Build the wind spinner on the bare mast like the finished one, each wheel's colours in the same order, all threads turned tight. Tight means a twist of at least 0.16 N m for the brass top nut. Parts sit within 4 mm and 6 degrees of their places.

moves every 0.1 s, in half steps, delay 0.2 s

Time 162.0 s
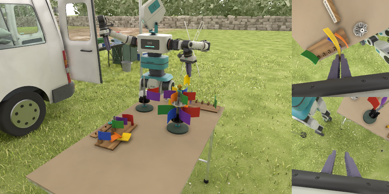C522 R414574731519598496481500402031e398540801 L580615661516598512441500581005e619563704

L411476494500534502500e444454472
L409482494498534500500e440448476
L405486494498536502500e434454476
L403492493500536502500e430472477
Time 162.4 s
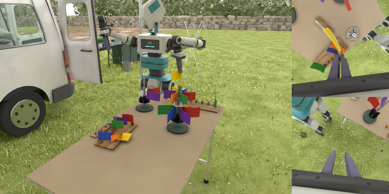C522 R414574731519598496481500402031e398540801 L560608660519598507465500594005e606554697

L401498493500534502500e424482477
L399502493500536502500
L399504493500536502500
L401508495498536502500
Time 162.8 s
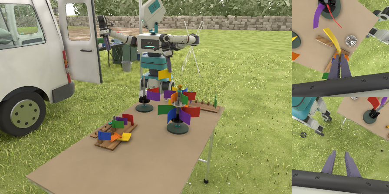C522 R414574731519598496481500402031e398540801 L538607658519598502492500600005e589549692

L403512495498536502500
L407518492498536500500
L407522492500534502500
L409528494500534502500
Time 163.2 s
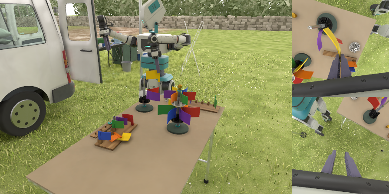C522 R414574731519598496481500402031e398540801 L517609657519598497520499598005e570549690

L413536494498536502500
L415544494498536502500
L421552489500536502500
L435566482500534502500
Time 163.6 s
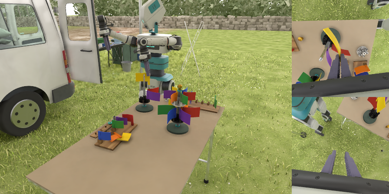C522 R413574731519598496481500402031e398540801 L497616656517598492546499589005e552554691

L452574475498530502500
L482564473498520502500
L510546473
L515522483500502500500
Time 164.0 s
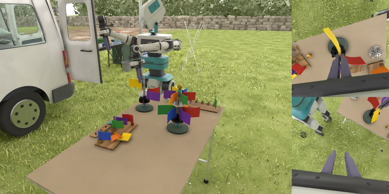C522 R413574731519598496481500402031e398540801 L484629652514598489565499576005e542560694

L508506493
hold
hold
L500500500
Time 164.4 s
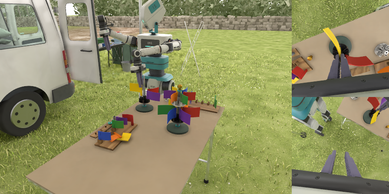C522 R414574731519598496481500402031e398540801 L486635649513598488568500573005e542564693

L502504500498498500500
L502508498
L502510498
L500510498500498502500
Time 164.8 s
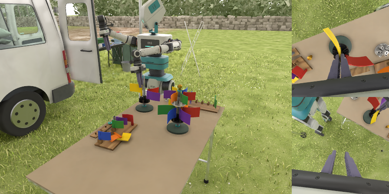C522 R413574731520598496481500402031e398540801 L486636648514598487567500574005e543564693

L500510500
L500510500500500500500
L500510500
L500512500
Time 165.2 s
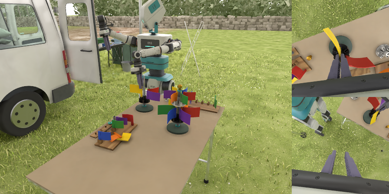C522 R414574731520598496481500402031e398540801 L486638648513598487567501575005e543565693

L500512500
L500510500
L502510500
L502510500
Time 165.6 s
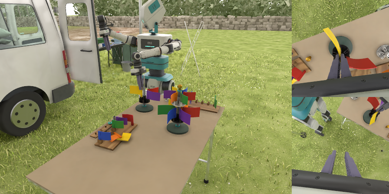C522 R413574731520598496481500402031e398540801 L486641648513598488567501575005e543566693

L500510500
L500510500
L500508500
hold
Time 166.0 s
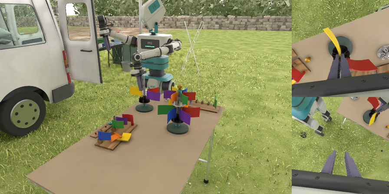C522 R413574731520598496481500402031e398540801 L486643648513598488567501575005e542568693

hold
hold
L502500502500508500500
L504500502500518500500
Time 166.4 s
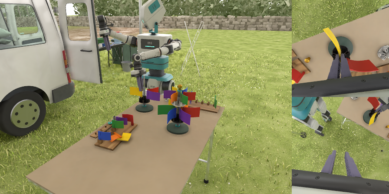C522 R413574731520598496481500402031e398540801 L486643648513598487567501575005e542568693

L506500504500526500500
L508500505500532500500
L508500505500534500500
L508500505500536498500
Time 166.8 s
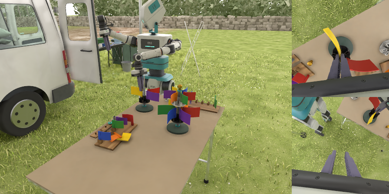C522 R413574731520598496481500402031e398540801 L487643649511598485578501563005e546567692

L508500503500536498500
L508500503502536500500
L510500501502536500500
L510500501500536500500
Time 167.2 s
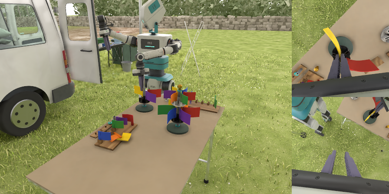C522 R413574731520598496481500402031e398540801 L489643650506598483593500536005e554566689

L510500501500534500500
L510498501500534500500
L510500501500536500500
L508500499500536500500e526494498
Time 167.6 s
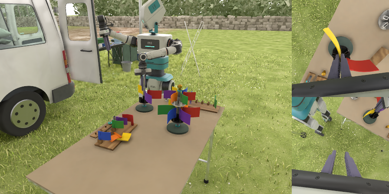C522 R413574731520598496481500402031e398540801 L491643651501598482600501509005e560566688

L508500499500536500500e522490498
L510500497500536498500e520498499
L510500497498534500500e524500498
L510500497498534500500e524502498
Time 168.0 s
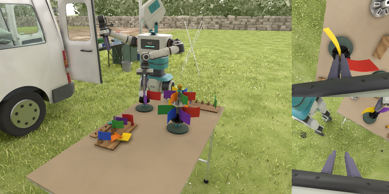C522 R413574731520598496481500402031e398540801 L493643651497598482599501484005e564565688

L510498495500536500500
L508500495500534500500
L506500496500528500500
L504500498500520500500
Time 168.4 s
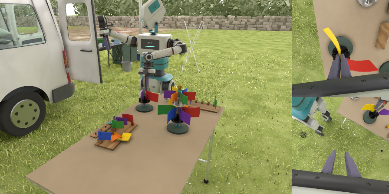C522 R414574731519598496481500402031e398540801 L495643650492598484591501458005e569565687

L502500498500510500500
hold
L500500500498500500500
hold
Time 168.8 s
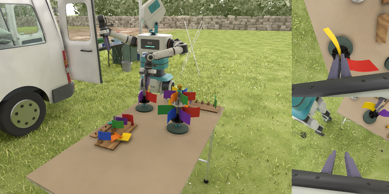C522 R413574731520598496481500402031e398540801 L496643650490598485585501447005e572566687

hold
L500500498500500500515
hold
hold
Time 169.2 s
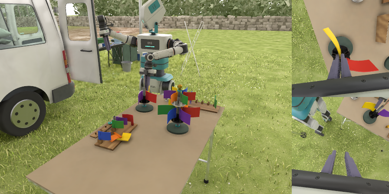C522 R413574731520598496481500402031e398540801 L496643650490598485585500447005e572566687

hold
hold
hold
hold
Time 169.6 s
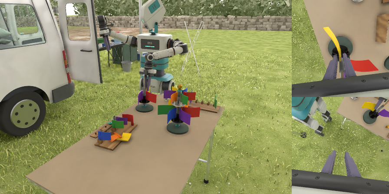C522 R413574731520598496481500402031e398540801 L496643650490598484585500447020e572566687

hold
L500474500
L502448500500498500500
L516430501500488500500
L534426498500478500500
L546444497502472500500
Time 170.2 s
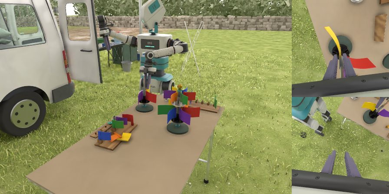C522 R413574731520598496481500402031e398540801 L496635650490598484586500449020e574561688

L552470496502466500500
L554490496500464500500
L554498496500464498500
L554502496500464498500
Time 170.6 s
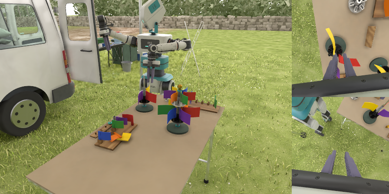C522 R414574731520598496481500402031e398540801 L507625649494598483595501470020e582558689

L554504496500466500500
L554506496500466500500e533494508
L556506496500464498500
L554504498500464500500
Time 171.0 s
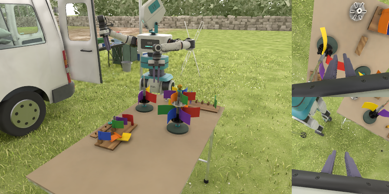C522 R413574731520598496481500402031e398540801 L519626648499598481600501497020e590557690

L554506498500464500500
L554506496500464498500
L554504496500466498500
L554504498500466500500
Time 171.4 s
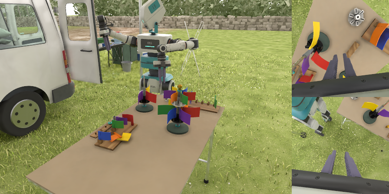C522 R413574731520598496481500402031e398540801 L530627648504598481598501522020e595557692

L556506498500464500500
L554506498500464500500
L554506498502464500500
L554506498502464500500
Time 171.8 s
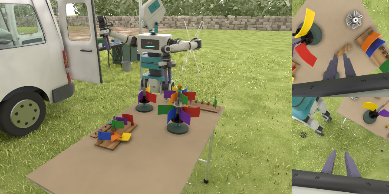C522 R414574731520598496481500402031e398540801 L543628647509598483586500550020e603559695

L554506498500466498500
L554506498500466498500
L554504498500464500500
L556506498500464500500
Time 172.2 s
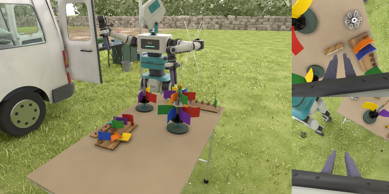C522 R414574731520598496481500402031e398540801 L555629647514598487570500572020e609560698

L556506498500464500500
L556506498500466498500
L556504498500466498500
L556504498500464500500e519500513
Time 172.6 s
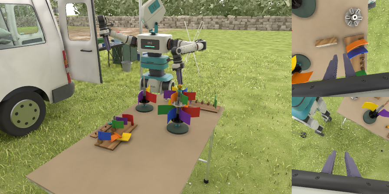C522 R414574731520598496481500402031e398540801 L568631646517598491547500588020e615562701

L554506498500464500500e519496515
L556506498500464500500e519500515
L556506500500466500500e517510511
L556504500500466498500e517510513
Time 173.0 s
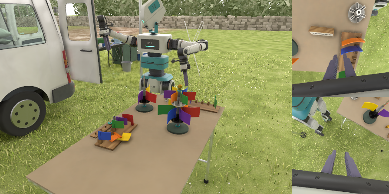C522 R414574731520598496481500402031e398540801 L580632646518598496521500598020e619562704

L556506498500464498500e515504513
L556506498500464500500
L556506498500464500500
L556506498500464500500
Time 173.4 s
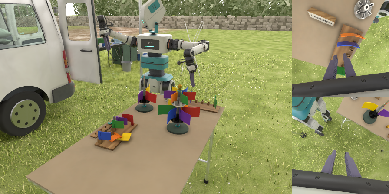C522 R413574731520598496481500402031e398540801 L593633646519598502493500600020e623564707

L554504498500466500500
L556506498500466498500
L556506498500466498500
L556508500500464498500
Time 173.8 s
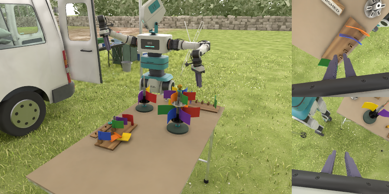C522 R413574731520598496481500402031e398540801 L605634645517598507466499594020e625565709

L556510500500464500500
L556510498500466500500
L554512496500466500500
L554514498500464498500
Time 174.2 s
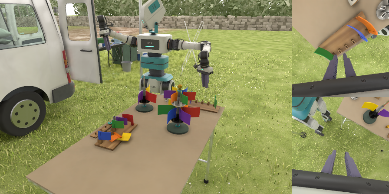C522 R413574731520598496481500402031e398540801 L618636645515598512442499581020e626566710

L554518498500464498500
L554526498500466500500
L552532496500468500500
L538540497500476498500
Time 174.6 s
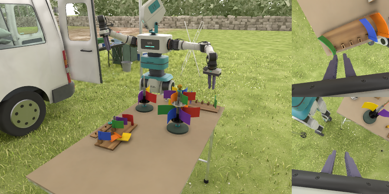C522 R413574731520598496481500402031e398540801 L629639645512598516424499565020e625567709

L520542499500486498500
L508526499
hold
L500500500
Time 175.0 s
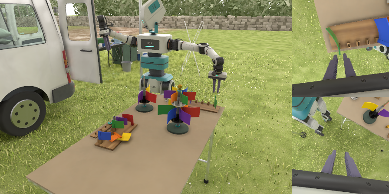C522 R413574731519598496481500402031e398540801 L637648644509598518413499549020e621570706

hold
L500504500
L500520500
L498536500500498500500
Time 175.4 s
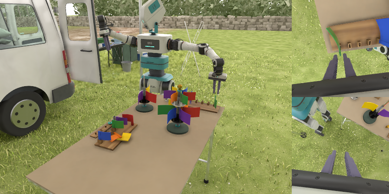C522 R413574731520598496481500402031e398540801 L637649644509598518413499549020e622570706

L498542498
L498540498
L500524500
hold
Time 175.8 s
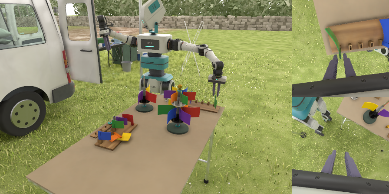C522 R414574731519598496481500402031e398540801 L637656644509598518413499548020e619573704

hold
L500500500500500500480
L500500500
hold
hold
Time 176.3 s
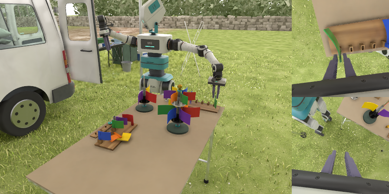C522 R413574731520598496481500402031e398540801 L637658644509598518412499548020e619574704

hold
hold
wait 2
L500472500
L496444500500502500500
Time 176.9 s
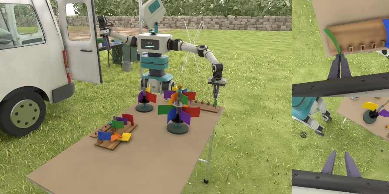C522 R413574731520598496481500402031e398540801 L637658644509598518413499548005e619574704

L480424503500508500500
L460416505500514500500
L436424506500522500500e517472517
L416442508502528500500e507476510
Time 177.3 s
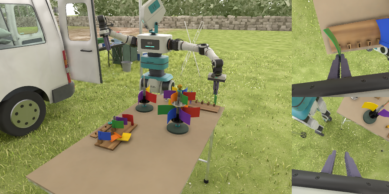C522 R414574731519598496481500402031e398540801 L634645645510598517415499552005e624568708

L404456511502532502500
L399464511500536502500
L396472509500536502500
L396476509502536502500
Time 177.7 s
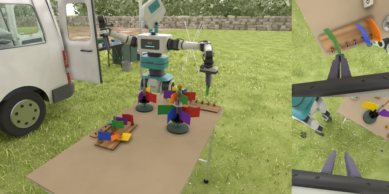C522 R413574731520598496481500402031e398540801 L615633646514598514429500570005e625564709

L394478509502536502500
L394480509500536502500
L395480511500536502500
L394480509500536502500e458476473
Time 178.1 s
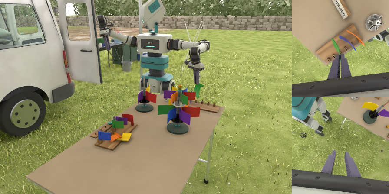C522 R413574731519598496481500402031e398540801 L592627648517598510451499587005e620562704

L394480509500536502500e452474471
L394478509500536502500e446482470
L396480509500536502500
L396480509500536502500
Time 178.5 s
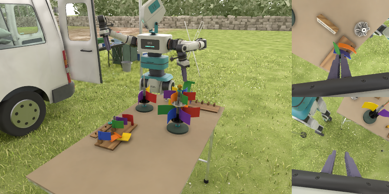C522 R413574731519598496481500402031e398540801 L568623651518598505478499597005e609557698

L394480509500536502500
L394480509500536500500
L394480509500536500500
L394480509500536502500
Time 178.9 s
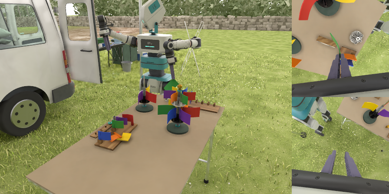C522 R414574731519598496481500402031e398540801 L545618653519598500506499600005e594554692

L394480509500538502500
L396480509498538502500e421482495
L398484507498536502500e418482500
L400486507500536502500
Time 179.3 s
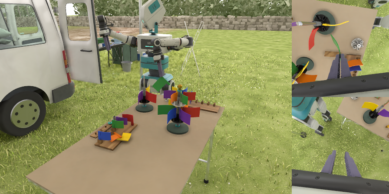C522 R414574731519598496481500402031e398540801 L521614655518598495534499594005e575551690

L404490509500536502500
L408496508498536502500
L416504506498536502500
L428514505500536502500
